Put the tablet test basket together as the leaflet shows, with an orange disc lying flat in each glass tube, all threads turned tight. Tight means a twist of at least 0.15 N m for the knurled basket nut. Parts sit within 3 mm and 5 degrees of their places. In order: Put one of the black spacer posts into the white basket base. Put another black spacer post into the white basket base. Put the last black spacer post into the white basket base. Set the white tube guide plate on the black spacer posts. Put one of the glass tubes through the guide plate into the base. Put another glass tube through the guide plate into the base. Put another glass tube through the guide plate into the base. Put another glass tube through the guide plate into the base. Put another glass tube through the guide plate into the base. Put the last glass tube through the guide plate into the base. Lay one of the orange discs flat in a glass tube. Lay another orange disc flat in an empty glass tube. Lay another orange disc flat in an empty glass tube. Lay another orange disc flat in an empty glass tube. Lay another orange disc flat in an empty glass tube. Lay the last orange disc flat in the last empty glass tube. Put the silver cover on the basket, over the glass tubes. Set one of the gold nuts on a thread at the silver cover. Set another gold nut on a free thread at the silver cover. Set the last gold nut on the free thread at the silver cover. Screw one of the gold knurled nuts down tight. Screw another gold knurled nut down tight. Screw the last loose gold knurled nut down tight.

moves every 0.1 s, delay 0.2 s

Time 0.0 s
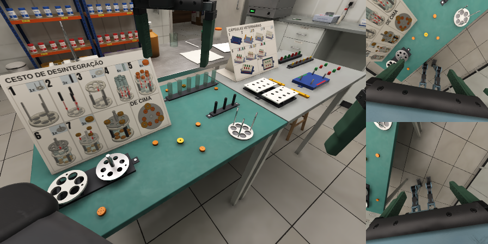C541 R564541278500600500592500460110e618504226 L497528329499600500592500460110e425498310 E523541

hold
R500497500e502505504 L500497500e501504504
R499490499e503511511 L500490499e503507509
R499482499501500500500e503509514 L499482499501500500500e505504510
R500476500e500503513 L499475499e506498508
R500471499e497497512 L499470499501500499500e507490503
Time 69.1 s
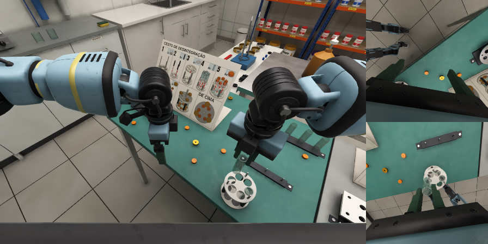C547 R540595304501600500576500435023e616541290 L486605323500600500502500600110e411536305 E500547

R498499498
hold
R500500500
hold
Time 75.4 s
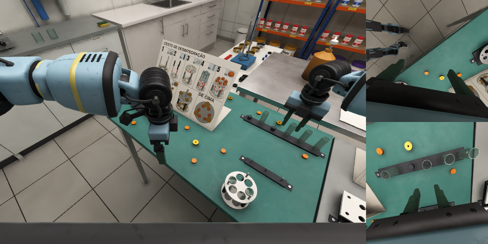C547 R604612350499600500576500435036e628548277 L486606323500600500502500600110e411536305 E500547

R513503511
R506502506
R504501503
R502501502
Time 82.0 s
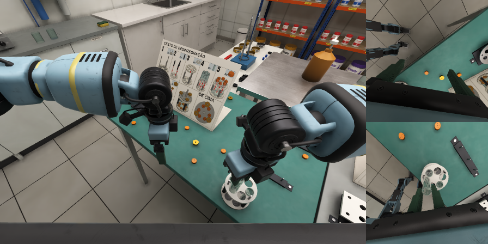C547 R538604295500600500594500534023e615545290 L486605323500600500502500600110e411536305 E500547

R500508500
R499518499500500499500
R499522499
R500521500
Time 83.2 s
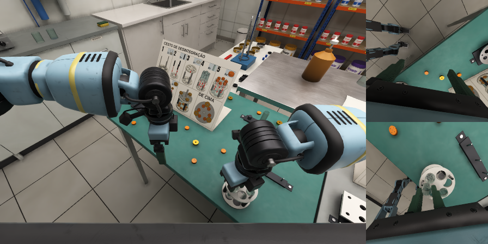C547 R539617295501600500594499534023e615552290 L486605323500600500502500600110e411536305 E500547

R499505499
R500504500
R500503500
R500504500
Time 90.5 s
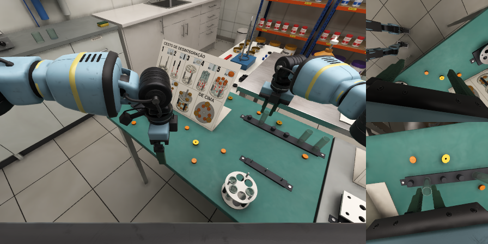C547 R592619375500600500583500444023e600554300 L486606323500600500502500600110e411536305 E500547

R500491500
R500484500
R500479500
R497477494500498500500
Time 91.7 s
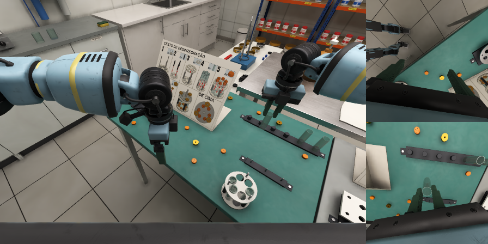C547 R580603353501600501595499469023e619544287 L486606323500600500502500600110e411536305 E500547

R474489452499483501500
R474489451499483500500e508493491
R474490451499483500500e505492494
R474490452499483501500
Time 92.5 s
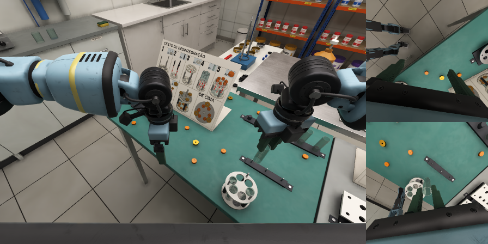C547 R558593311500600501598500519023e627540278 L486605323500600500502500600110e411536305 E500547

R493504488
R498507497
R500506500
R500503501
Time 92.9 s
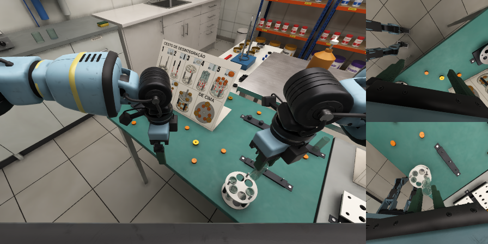C547 R552593299501600500594500534023e626540280 L486605323500600500502500600110e411536305 E500547

hold
hold
hold
hold
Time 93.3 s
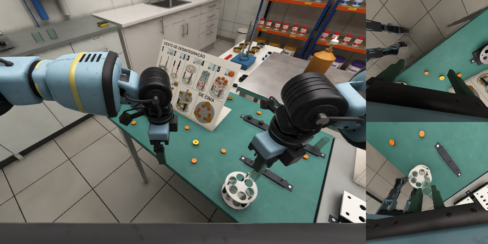C547 R551594299500600500594500534023e626541280 L486605323500600500502500600110e411536305 E500547

hold
R499507500
R499513501e500503501
R500515501
R500513500
R500511499
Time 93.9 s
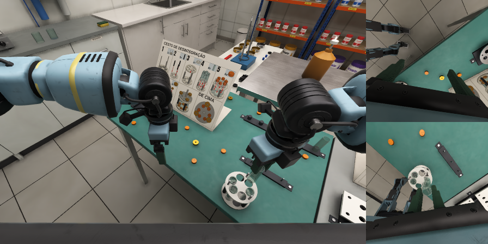C547 R551598299500600500594500534023e625542280 L486606323500600500502500600110e411536305 E500547

R500508500
R500507500
R500506499
R500504499
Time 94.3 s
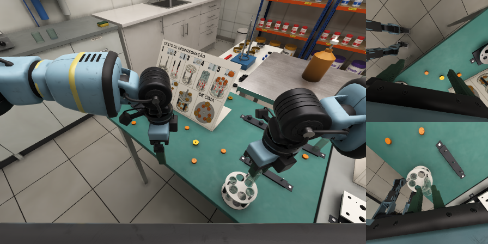C547 R551603299500600500594500534023e625544280 L486605323500600500502500600110e411536305 E500547

R500502500
hold
hold
hold
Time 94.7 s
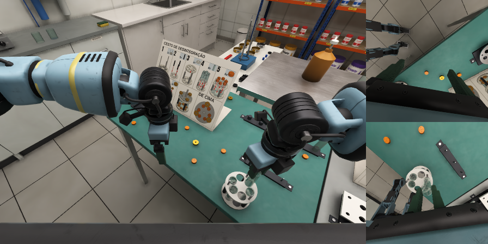C547 R551604299500600500594500534023e625545280 L486605323500600500502500600110e411536305 E500547

R500509500501500501500
R500519500
R500523499
R500521500
R501517501
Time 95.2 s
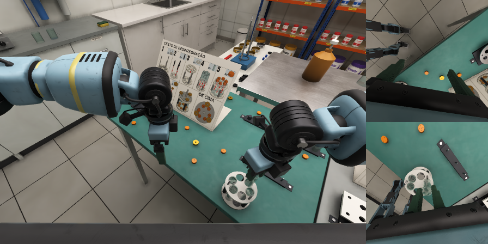C547 R551610299500600500594500533023e626547280 L486605323500600500502500600110e411536305 E500547

R502513501
R502508502
R501504501
R501503501
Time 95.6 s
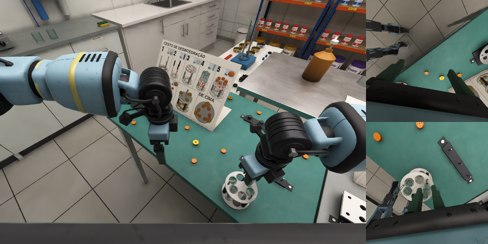C547 R552617300499600500594500534023e626551280 L486605323500600500502500600110e411536305 E500547

R500503500
R500503500
R499504499
R499505499
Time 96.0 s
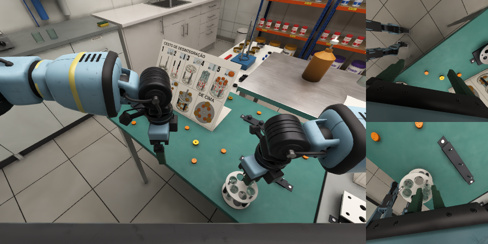C547 R552618300500600500594500533023e626552280 L486605323500600500502500600110e411536305 E500547

R500505500
R500504500
R500503500
hold
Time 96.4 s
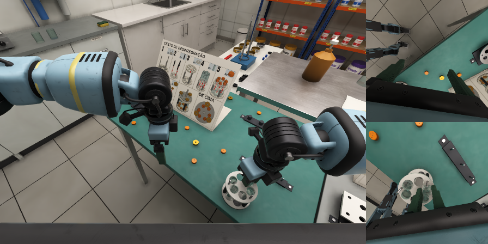C547 R552620300500600500594500534023e625553280 L486605323500600500502500600110e411536305 E500547

hold
hold
R500500500500500500513
hold
hold
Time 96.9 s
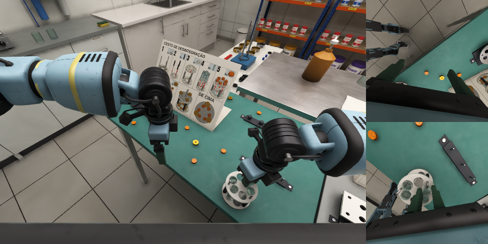C547 R552621300500600500594500534023e625553280 L486605323500600500502500600110e411536305 E500547

hold
R500492500e500492501
R500478500
R505472504500502500500
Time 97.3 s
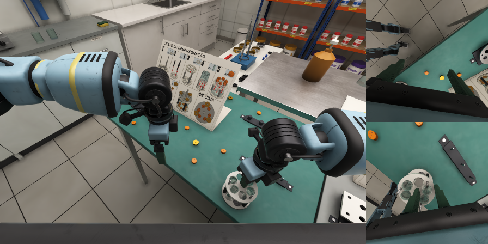C547 R552621300500600500594500534036e625553280 L486605323500600500502500600110e411536305 E500547

R515477510500507500500
R526487517500512500500
R535496523500515500500
R539500527500517500500
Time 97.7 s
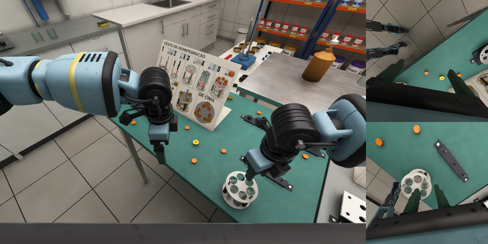C547 R555611302499600501596500529036e628548278 L486605323500600500502500600110e411536305 E500547

R540501527500518499500
R539501526500518499500
R539501527500518500500
R540501527500518500500e505497491
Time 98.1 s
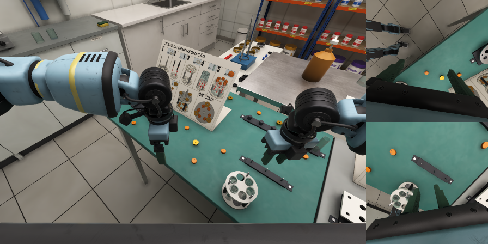C547 R571610313500600501600500504036e634547269 L486605323500600500502500600110e411536305 E500547

R540501527500518499500e503496495
R539501527500518499500
R539502527500518500500
R539501527501518500500
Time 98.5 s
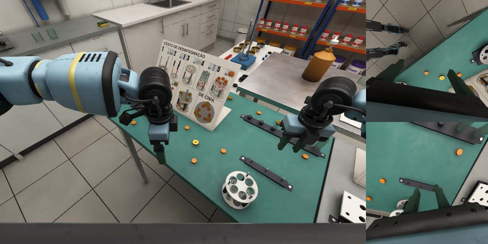C547 R589610324500600500597500476036e636546265 L486605323500600500502500600110e411536305 E500547

R539501526501518499500
R539501526500518499500
R539501527500518500500
R536501525500517499500
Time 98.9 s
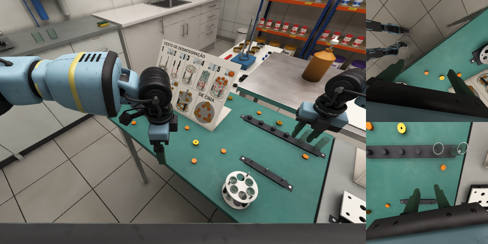C547 R606610336500600500587500450036e636547265 L486605322500600500502500600110e411536305 E500547

R531503521500514499500
R521505514501509499500
R509507506501504499500
R501507502
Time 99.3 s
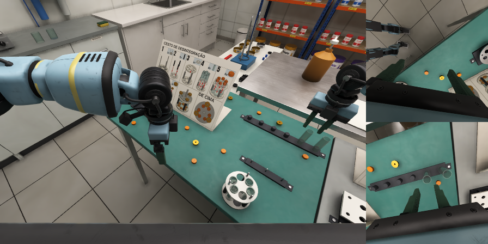C547 R622611346500600499572500430036e632548271 L486605322500600500502500600110e411536305 E500547

R499506500500500500500
hold
R500501500
hold
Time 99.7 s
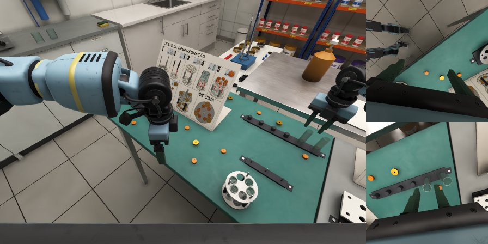C547 R624614348500600500569500428036e632549272 L486605322500600500502500600110e411536305 E500547

hold
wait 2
R500507500
R500513499
R500512499
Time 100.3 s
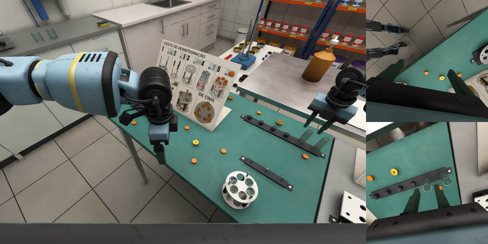C547 R624615348500600500569500428036e632549272 L486605322500600500502500600110e411536305 E500547

R500507500
hold
hold
hold
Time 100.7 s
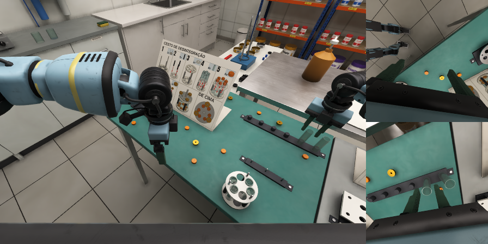C547 R624619348500600500569500428036e631551272 L486605322500600500502500600110e411536305 E500547

R500500500500500500464
hold
hold
hold
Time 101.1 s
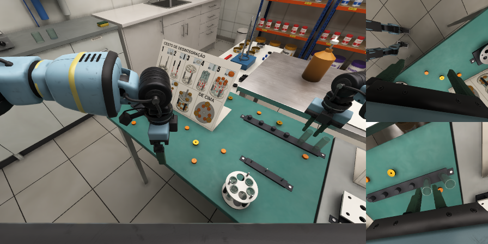C547 R624619348500600500569500428024e631551273 L486605322500600500502500600110e411536305 E500547

R500497500e500495500
R500491500
R500484500
R500480500
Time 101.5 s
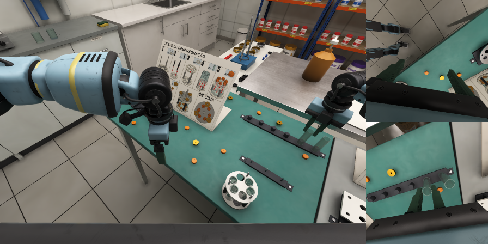C547 R624618348500600500569500428023e631550273 L486605323500600500502500600110e411536305 E500547

R494477496500502500500
R484478488500505500500
R472481480500509500500
R462486473500513500500
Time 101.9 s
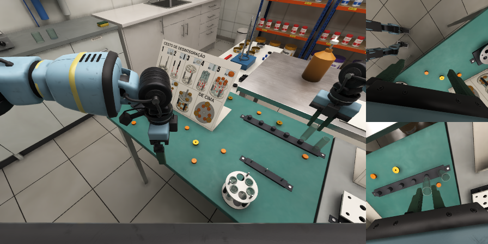C547 R622609346500600500567500426023e632547271 L486606323500600500502500600110e411536305 E500547

R457490469500514501500
R456492467499515501500
R456492467499515501500
R455491468500515501500e502495496
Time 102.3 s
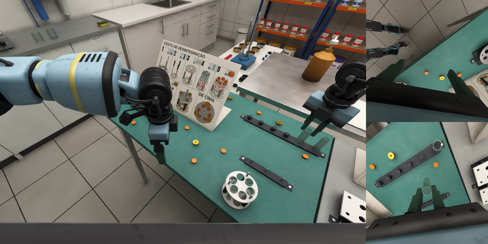C547 R606603334500600501552500415023e636545265 L486605323500600500502500600110e411536305 E500547

R455491468500515500500e500494500
R455491468499515500500e497496506
R455491468499515501500e495496509
R455492468499515501500
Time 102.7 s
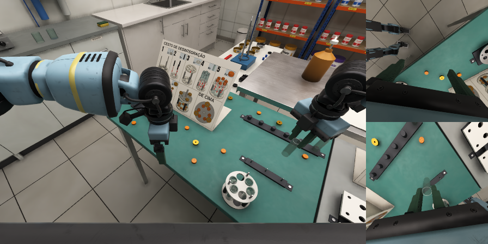C547 R586599320501600501531501405023e637543263 L486605323500600500502500600110e411536305 E500547

R455491467500515501500
R455491467500515501500
R455491468499515500500
R455491468499515500500e477490530
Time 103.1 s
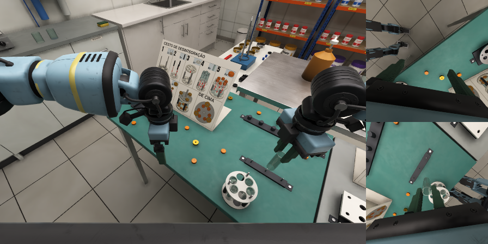C547 R566596306500600501509501400023e634542268 L486606323500600500502500600110e411536305 E500547

R459493470500513501500e476489528
R467496476500511501500
R478500484499508500500
R491504493
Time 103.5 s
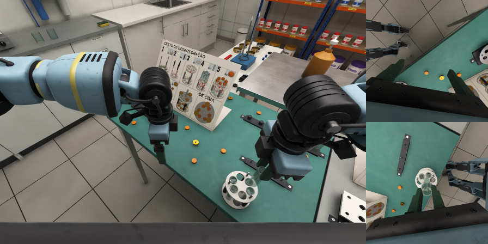C547 R548592293500600501489501401023e625538280 L486606323500600500502500600110e411536305 E500547

R498507498
R500506500500500501500
R500503501
hold
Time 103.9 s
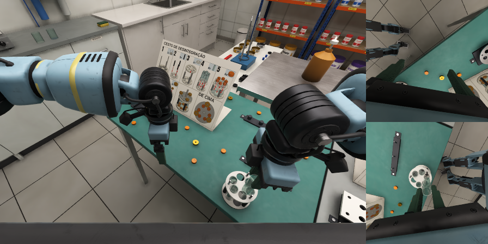C547 R544594290500600500483500401023e620538285 L486606323500600500502500600110e411536305 E500547

hold
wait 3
R501506500
R502512500
R502515499
